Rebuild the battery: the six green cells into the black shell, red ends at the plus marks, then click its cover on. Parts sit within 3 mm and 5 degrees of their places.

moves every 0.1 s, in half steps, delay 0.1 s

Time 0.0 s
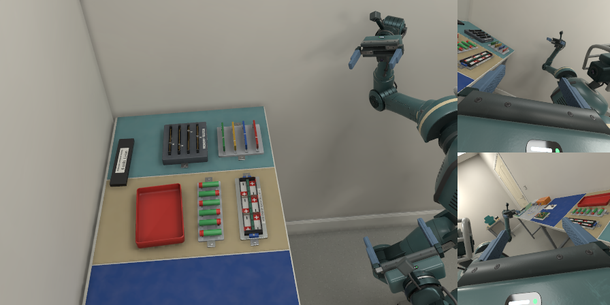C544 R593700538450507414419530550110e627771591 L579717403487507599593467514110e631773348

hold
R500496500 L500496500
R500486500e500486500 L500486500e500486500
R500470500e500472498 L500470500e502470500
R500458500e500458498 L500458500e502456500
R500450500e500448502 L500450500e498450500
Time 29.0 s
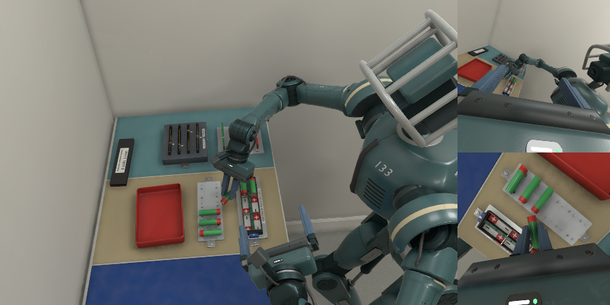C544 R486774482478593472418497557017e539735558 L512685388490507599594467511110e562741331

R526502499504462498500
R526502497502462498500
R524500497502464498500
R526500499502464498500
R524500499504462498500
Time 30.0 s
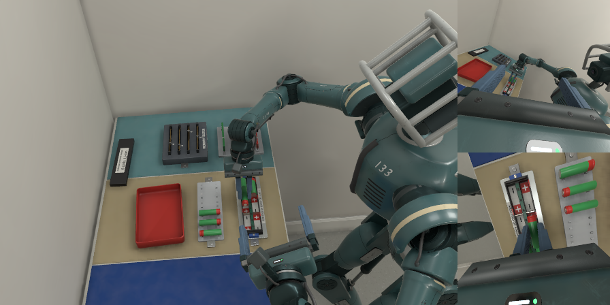C544 R498775481501595470400500496017e539734559 L512685388490507599594467511110e562741331

hold
hold
hold
R502510498
R502520496
R501524492
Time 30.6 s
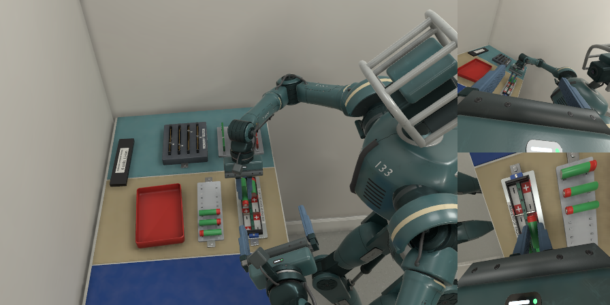C544 R498775481501596471400500496017e539734559 L512685388490507599594467511110e562741331

R501522492
R501516494496500500500
R500512498492500501500
R498508502488500499500
R498506502484500498500
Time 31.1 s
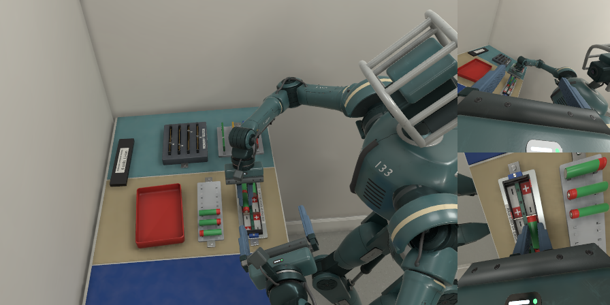C544 R499780479501595468400500496017e540737558 L512685388490507599594467511110e562741331

R500502502488500499500
hold
hold
hold
R500500498500500500510
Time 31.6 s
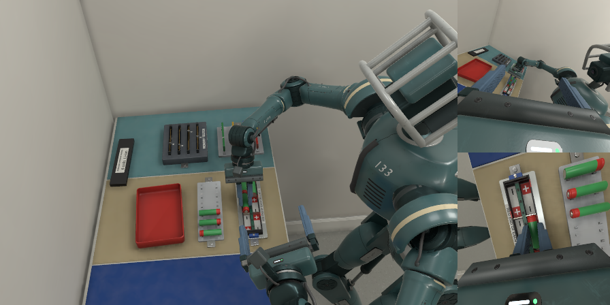C544 R498781480502592461400500496017e543738561 L512685388490507599594467511110e562741331

R500500500500500500505
R500500500
hold
R498488498500504500500
R494466499500510500500
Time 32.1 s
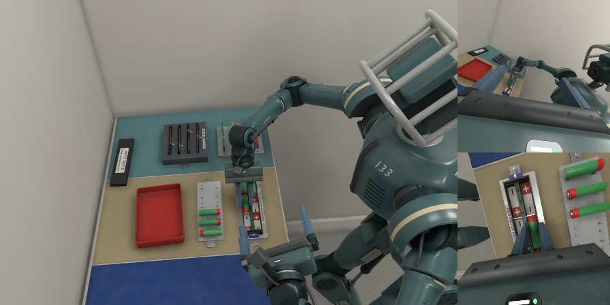C544 R498781480501592461400500496022e543738561 L512685388490507599594467511110e562741331

R488458497500518500507
R479470496498528500500
R475482493498536500500
R475492493500538500500
R475498495500536500500
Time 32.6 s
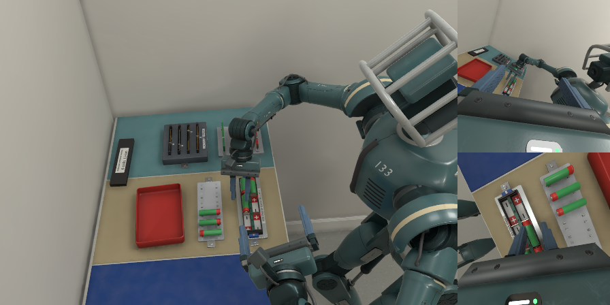C544 R494773478492592461402500519029e541735560 L512685388490507599594467511110e562741331

R473500495500536500500
R474502497498538502500e493498493
R475502495498538502500e493498495
R475502497500536500500
R475502495500536500500
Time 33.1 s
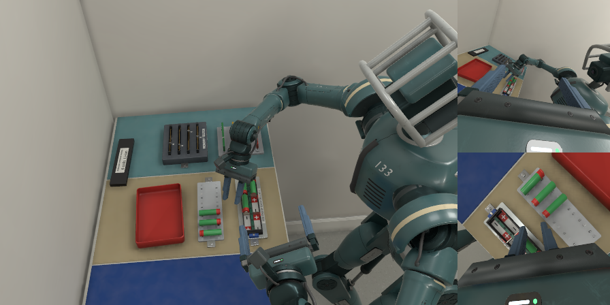C544 R487774477479591465414499551029e540736559 L512685388490507599594467511110e562741331

R475502497500536502500
R477504496500538502500
R475504497498538500500
R475502497498536500500
R475502497500536500500
